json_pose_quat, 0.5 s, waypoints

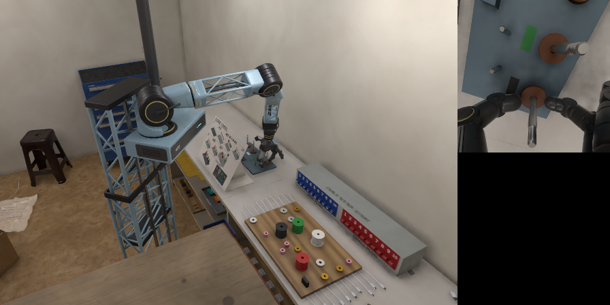R 390 622 30, -1 -1 -100, 44 90 -1, 34, tips 0 -31 158, 30 116 164, 0 27 160, -30 110 168. Base. Camera 758 -1016 1156, -30 79 -53, 94 34 -2
{"arm": {"position": [0.390, 0.622, 0.030], "rotation": [0.003, -0.225, -0.974, 0.005], "gripper": 0.034, "thumb": [0.000, -0.031, 0.158], "index": [0.030, 0.116, 0.164], "middle": [0.000, 0.027, 0.160], "ring": [-0.030, 0.110, 0.168]}, "base": [0.000, 0.000, 0.000]}

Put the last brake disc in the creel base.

{"arm": {"position": [0.390, 0.622, 0.023], "rotation": [0.002, -0.225, -0.974, 0.003], "gripper": 0.033, "index": [0.030, 0.117, 0.164]}}
